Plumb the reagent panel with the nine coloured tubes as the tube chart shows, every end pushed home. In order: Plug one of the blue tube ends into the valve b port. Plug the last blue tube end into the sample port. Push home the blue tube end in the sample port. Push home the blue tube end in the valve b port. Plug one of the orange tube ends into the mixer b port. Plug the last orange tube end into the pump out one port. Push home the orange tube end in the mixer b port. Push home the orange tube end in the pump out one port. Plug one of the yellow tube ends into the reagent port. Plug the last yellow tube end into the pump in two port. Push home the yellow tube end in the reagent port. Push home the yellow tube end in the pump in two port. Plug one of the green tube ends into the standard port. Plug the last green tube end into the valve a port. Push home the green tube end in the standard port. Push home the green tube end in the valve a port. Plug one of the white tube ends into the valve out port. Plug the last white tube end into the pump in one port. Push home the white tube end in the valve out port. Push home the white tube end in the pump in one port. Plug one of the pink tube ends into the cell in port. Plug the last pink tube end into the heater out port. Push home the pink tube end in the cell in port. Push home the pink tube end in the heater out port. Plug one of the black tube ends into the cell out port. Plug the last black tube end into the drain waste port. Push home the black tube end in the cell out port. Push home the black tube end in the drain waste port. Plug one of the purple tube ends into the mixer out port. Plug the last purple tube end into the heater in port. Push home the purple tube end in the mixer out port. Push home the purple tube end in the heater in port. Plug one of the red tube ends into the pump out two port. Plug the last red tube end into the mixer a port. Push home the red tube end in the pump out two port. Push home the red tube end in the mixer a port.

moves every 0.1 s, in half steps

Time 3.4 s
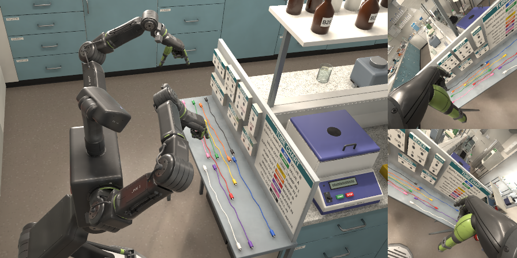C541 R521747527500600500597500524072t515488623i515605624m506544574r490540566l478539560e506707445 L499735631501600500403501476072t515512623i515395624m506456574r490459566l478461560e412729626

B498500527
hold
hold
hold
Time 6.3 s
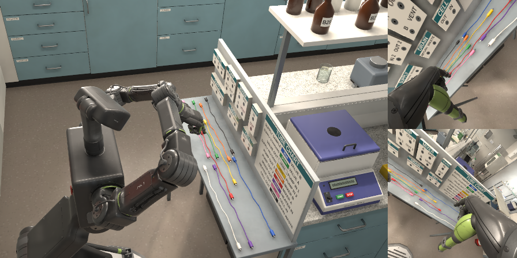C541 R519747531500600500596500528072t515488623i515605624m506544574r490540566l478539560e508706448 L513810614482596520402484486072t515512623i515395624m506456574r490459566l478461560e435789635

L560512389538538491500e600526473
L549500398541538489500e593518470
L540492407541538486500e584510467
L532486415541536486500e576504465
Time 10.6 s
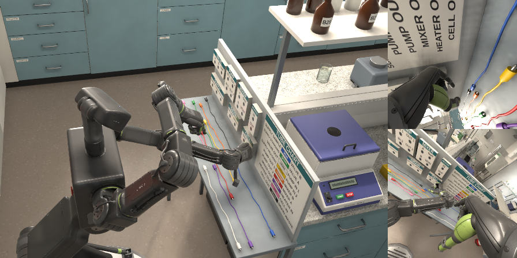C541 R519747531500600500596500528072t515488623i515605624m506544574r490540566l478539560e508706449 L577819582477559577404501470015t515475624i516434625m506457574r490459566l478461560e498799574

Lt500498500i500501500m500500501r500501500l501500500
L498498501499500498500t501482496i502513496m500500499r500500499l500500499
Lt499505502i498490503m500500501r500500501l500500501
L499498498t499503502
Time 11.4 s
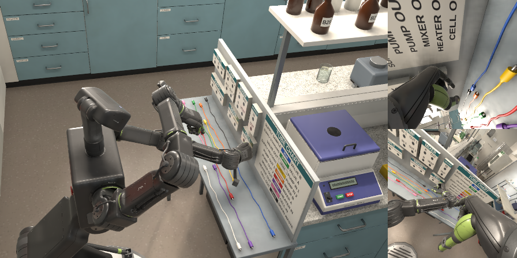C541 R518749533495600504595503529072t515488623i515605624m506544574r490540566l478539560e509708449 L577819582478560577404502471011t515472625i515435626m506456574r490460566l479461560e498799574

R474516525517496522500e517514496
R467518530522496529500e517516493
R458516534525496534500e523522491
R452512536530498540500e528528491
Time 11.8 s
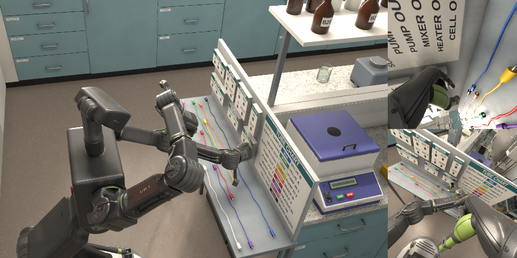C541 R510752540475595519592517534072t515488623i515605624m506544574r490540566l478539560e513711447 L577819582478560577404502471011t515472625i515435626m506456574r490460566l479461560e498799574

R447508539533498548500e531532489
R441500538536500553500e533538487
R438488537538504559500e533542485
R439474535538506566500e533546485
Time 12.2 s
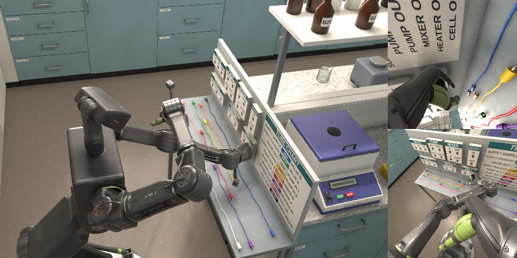C541 R497752549443571541581541541072t515488623i515605624m506544574r490540566l478539560e519719445 L577819582478560577404502471011t515472625i515435626m506456574r490460566l479461560e498799574

R444460531538508573500e534550482
R453446527538510580500e534554482
R468434520537514586500e531558479
R485424513536516592500e530562477
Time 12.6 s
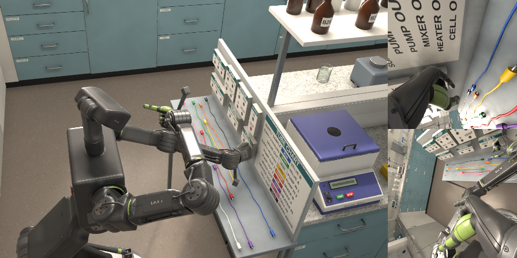C541 R487739556421515560552568552072t515488623i515605624m506544574r490540566l478539560e526729441 L577819582478560577404502471011t515472625i515435626m506456574r490460566l479461560e498799574

R508420504536518594500e527564476
R531418496533520598500
R555424489531522602500
R577434481528522604500
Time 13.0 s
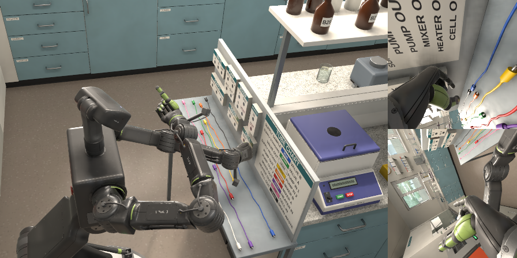C541 R494720555446447565507575566072t515488623i515605624m506544574r490540566l478539560e531742436 L577819582478560577404502471011t515472625i515435626m506456574r490460566l479461560e498799574

R599450471526524606500
R616472464526526606500
R628496456526526606500
R634520447526528606500
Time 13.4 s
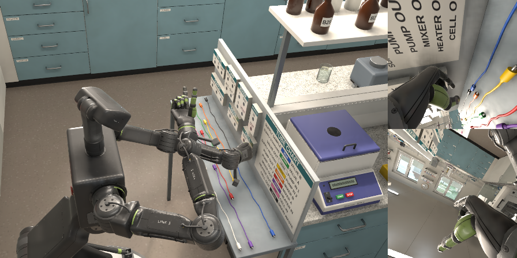C541 R521712547514418555469549581072t515488623i515605624m506544574r490540566l478539560e533756430 L577819582478560577404502471011t515472625i515435626m506456574r490460566l479461560e498799574

R633546440524530602500
R626570436523532598500
R615590431523534593500
R599606425519536589500
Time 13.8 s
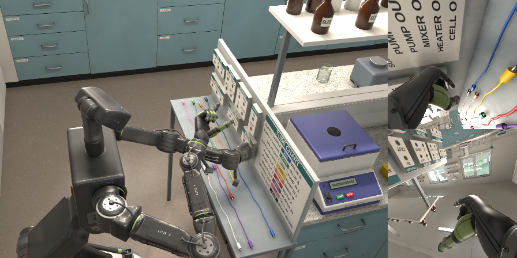C541 R551728532578445531468508594072t515488623i515605624m506544574r490540566l478539560e531769423 L577819582478560577404502471011t515472625i515435626m506456574r490460566l479461560e498799574

R581618420519536584500
R561622419516538576500e484538472
R544624419513540571500
R527620419511540565500
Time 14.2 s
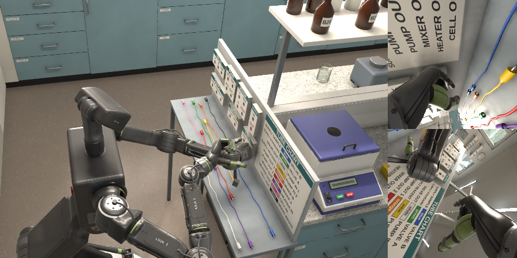C541 R567757513600497502498485599072t515488623i515605624m506544574r490540566l478539560e527778417 L577819582478560577404502471011t515472625i515435626m506456574r490460566l479461560e498799574

R512614422509538559500
R500606425506538554500
R489596427503536547500
R480582436501532540500
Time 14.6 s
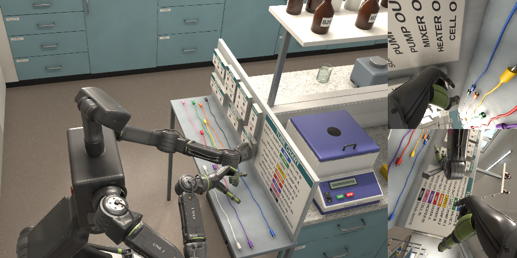C541 R568782495590537476531485594072t515488623i515605624m506544574r490540566l478539560e523784412 L577819582478560577404502471011t515472625i515435626m506456574r490460566l479461560e498799574

R476572441499530534500
R477560448498526528500
R477548455497522524500
R478534464498520518500e493514497
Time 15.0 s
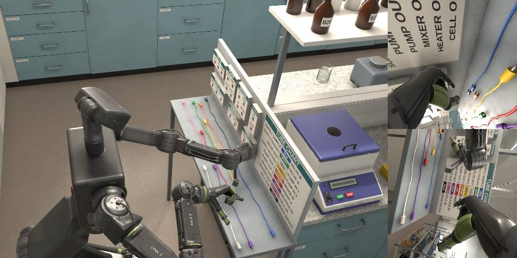C541 R562797483573555460551495586072t515488623i515605624m506544574r490540566l478539560e520787409 L577819582478560577404502471011t515472625i515435626m506456574r490460566l479461560e498799574

R483524475497514514500
R487516485498508508500
R493506493499506506500
hold
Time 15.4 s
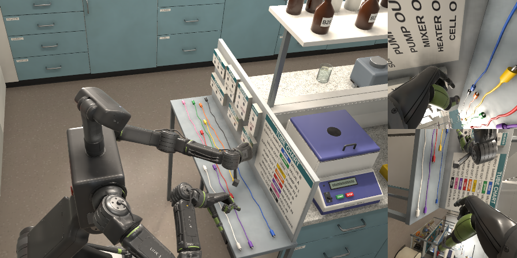C541 R559801478565560454558500582072t515488623i515605624m506544574r490540566l478539560e519788408 L577819582478560577404502471011t515472625i515435626m506456574r490460566l479461560e498799574

R497496502500500500500
hold
R498498501
R498498501e498512504
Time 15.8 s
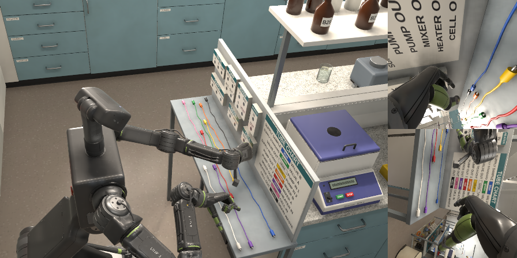C541 R559801478565560454558500582072t515488623i515605624m506544574r490540566l478539560e520788408 L577819582478560577404502471011t515472625i515435626m506456574r490460566l479461560e498799574

Re495538513
Re490560521
Re488570528
Re484572533
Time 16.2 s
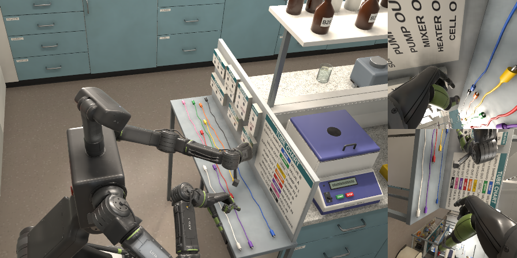C541 R559801478565561454558500582072t515488623i515605624m506544574r490540566l478539560e518799412 L577819582478560577404502471011t515472625i515435626m506456574r490460566l479461560e498799574

Re481574540
Re480572545
Re477572552
Re475568559
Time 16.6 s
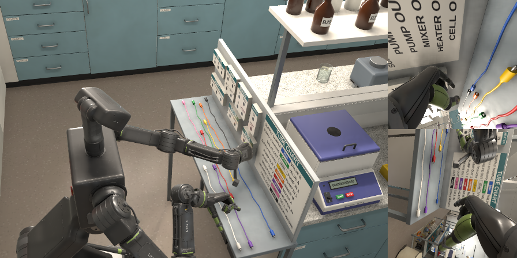C541 R559801478565561454557500582072t515488623i515605624m506544574r490540566l478539560e513815422 L577819582478560577404502471011t515472625i515435626m506456574r490460566l479461560e498799574

Re471564564
Re470562569
Re467556576
Re466550581
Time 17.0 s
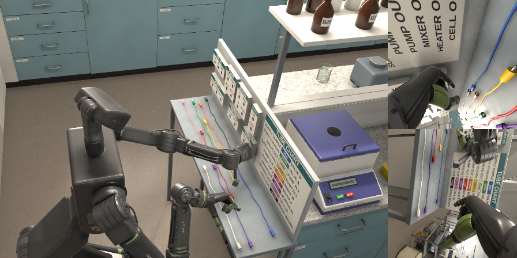C541 R559801478565561454557500582072t515488623i515605624m506544574r490540566l478539560e507828437 L577819582478560577404502471011t515472625i515435626m506456574r490460566l479461560e498799574

Re469540575
hold
hold
hold
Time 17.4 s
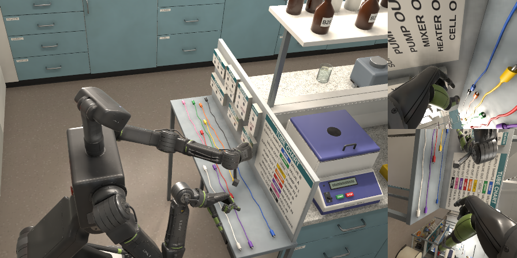C541 R559801478565560454558501582072t515488623i515605624m506544574r490540566l478539560e503833446 L577819582478560577404502471011t515472625i515435626m506456574r490460566l479461560e498799574

R498496501502500499500
R498496501
R511502505500506500500t500510501i500485501 L494498509500502500500
R536512514500516500500t500512501i500483501e503500522 L490498524500506500500
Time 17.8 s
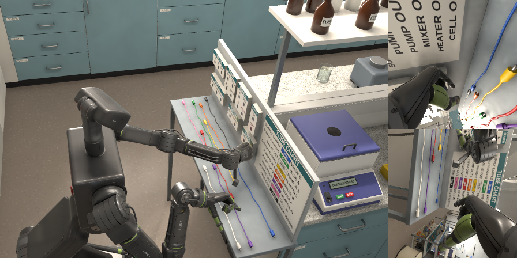C541 R560802478564560453559500581068t515489623i515602625m506544574r490540566l478539560e503833446 L577819582478560577404502471011t515472625i515435626m506456574r490460566l479461560e498799575

R566522525500526500500t500513501i500485501 L489498537500508500500
R587530535499534498500t500512500i500487500e524484532 L488498542500508500500e482506548
R598534537501538497500t500513500i500486500e541468525 L489498534500508500500
R603534536501540497500t500513500i500488500e553456524
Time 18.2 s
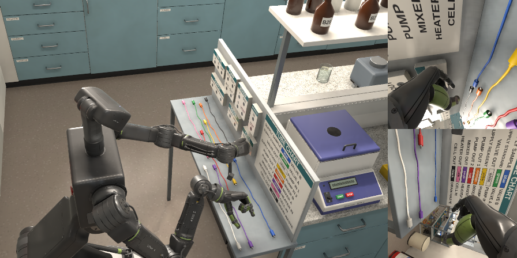C541 R578808484552560439576500565041t515506624i515581625m506544574r490540566l478539560e508830453 L575819590483560578403502477011t515472625i515435626m506456574r490460566l479461560e494801584

R602534532501540497500t500512500i500488500e550452541 L497498502
R601534530501540497500t500511500i500489500e543452563
R594532530503536498500t500509500i500493500
R581526527503532498500t500509500i500495500
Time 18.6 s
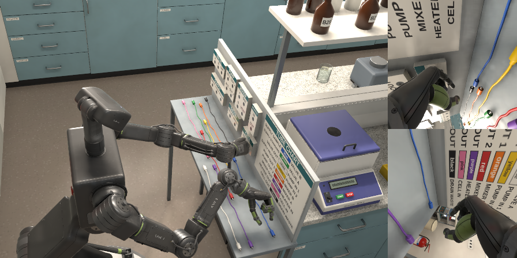C541 R599816490532560427592499539021t515520624i516568625m506544574r490540566l478539560e518819465 L575819591483560578403502478011t515472625i515435626m506456574r490460566l479461560e494801585

R561518521501524497500t500501500
R530508511t501514497i502483496m500500498r500500498l501500498
Rt500504500i500498500m500500501r500500499l501500500
R498496497502500499500i499501500m500500501
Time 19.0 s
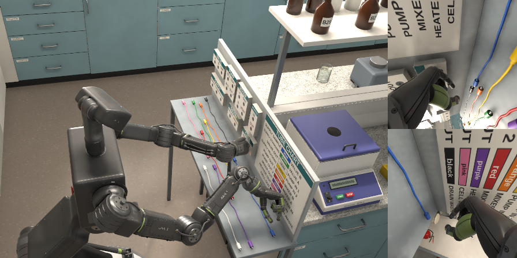C541 R607819493524560424596498529005t516530623i517557624m506543573r490540565l479539559e521813473 L575819591483560578403502478011t515472625i515435626m506456574r490460566l479461560e494801585

Rt499498501r500500501
L497498499
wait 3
R497496499
hold
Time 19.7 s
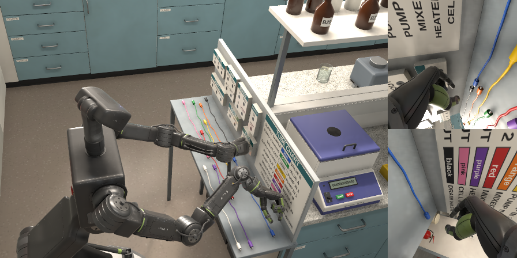C541 R607819492524560424596498529011t515528624i515564625m506544575r490540566l479539560e521813473 L575819591483560578403502477011t515472625i515435626m506456574r490460566l479461560e494801585

hold
hold
R498520497
R495546493
R496562491498502501500
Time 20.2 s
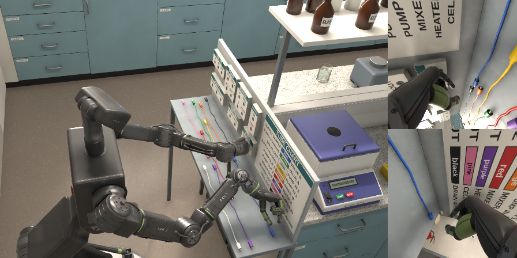C541 R606824492524560424596498529011t515528624i515564625m506544575r490540566l479539560e520815472 L575819591483560578403502477011t515472625i515435626m506456574r490460566l479461560e494801585

R499562491
R499552496
R498538497
R497522499
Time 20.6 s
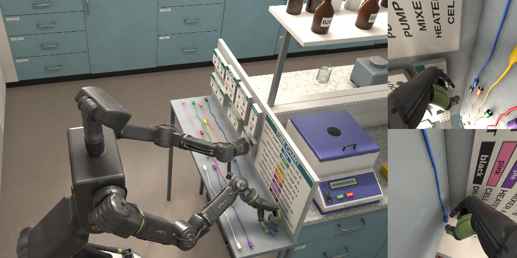C541 R606835491523560423596499528011t515528624i515564625m506544575r490540566l479539560e517818471 L575819591483560578403502477011t515472625i515435626m506456574r490460566l479461560e494801585

R497514499
R497506499498500501500
hold
hold
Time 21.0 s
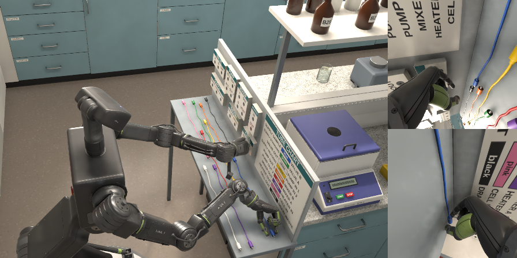C541 R606837491523559423596499528011t515528624i515564625m506544575r490540566l479539560e517819471 L575819591483560578403502477011t515472625i515435626m506456574r490460566l479461560e494801585

Rt500505500i500497500
R500498500
Rt500505500i500496500
R499496498t500504500i500496500
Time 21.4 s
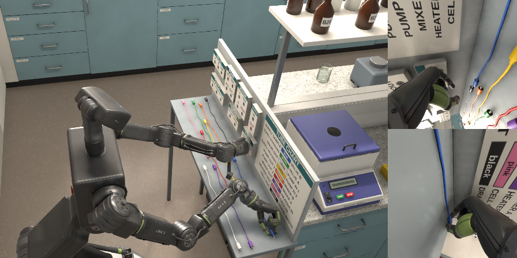C541 R607837491523559423596500528004t515533624i515561625m506544575r490540566l479539560e517819471 L575819591483560578403502477011t515472625i515435626m506456574r490460566l479461560e494801585

Rt500504500i500496500
Rt500504500i500496500
Rt501503499i501497499m500500499l500500499
Rt501508497i501492497m500500497r500500497l500500498
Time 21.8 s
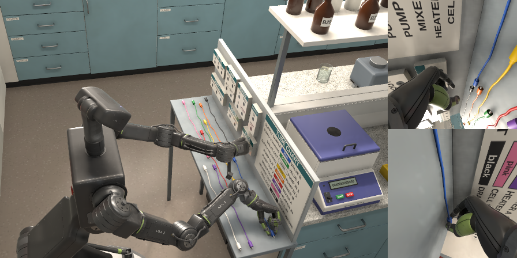C541 R607837491523559423596499528003t515534625i516560626m506544574r490540566l479539559e517819471 L575819591483560578403502477011t515472625i515435626m506456574r490460566l479461560e494801585

Rt501512495i502488495l500500497
Rt501512496m500500497r500500497
Rt501512496m500500497r500500497l501500497
Rm500500497r500500497
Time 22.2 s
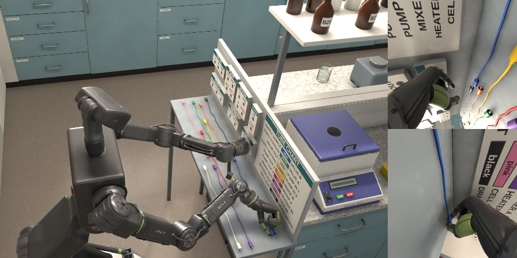C541 R607837490523559423596499528001t515535624i516558625m506544570r490540562l479539556e517819471 L575819591483560578403502477011t515472625i515435626m506456574r490460566l479461560e494801585

R498492497m500500497l501501498
R497484492m500500497r500500497l500500498
R498476479
R501470466m500500497r500501497l500500498
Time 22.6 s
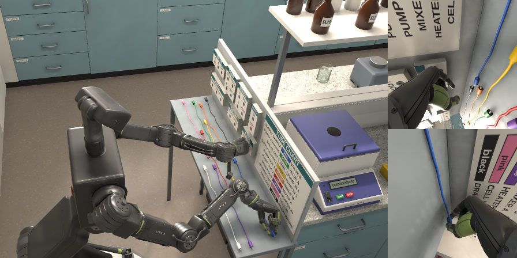C541 R607834488523559423596499528001t515535624i516558625m506544567r490540559l479540554e517819469 L575819591483560578403502477011t515472625i515435626m506456574r490460566l479461560e494801585

R502470460
R500474464m500500497r500501498l500501498
R500484478
Rm500501497r500501499l500501499
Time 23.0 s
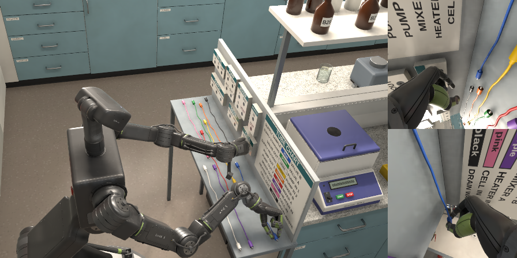C541 R607830481523559423596499528002t515535624i516558625m506544564r490541557l478541552e518819465 L575819591483560578403502477011t515472625i515435626m506456574r490460566l479461560e494801585

hold
hold
Rr499502499l500501499
hold
L501498487500498500500
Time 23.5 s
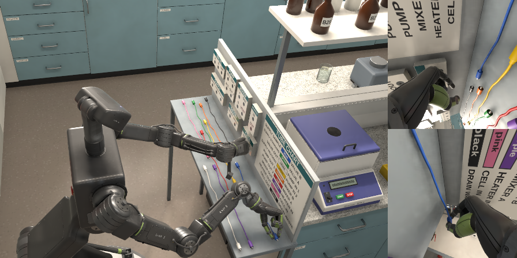C541 R607830482523559423596499528002t515535624i516558625m506545563r490543556l478542551e518819465 L575819591483560578403502477011t515472625i515435626m506456574r490460566l479461560e494801585

L505498472500494500500
L508496463500490500500
L510496462500490500500
L505496472
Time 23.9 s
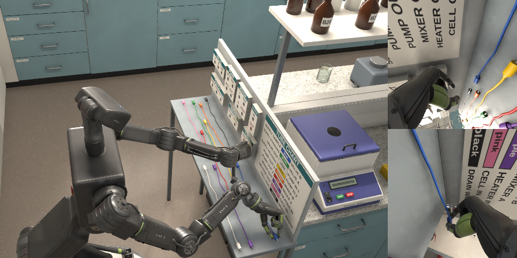C541 R607830482523559423596499528002t515535624i516558625m506545563r490543556l478542551e518819465 L576819584478560577404501472011t515472625i515435626m506456574r490460566l479461560e497799577

hold
L497498499
hold
hold
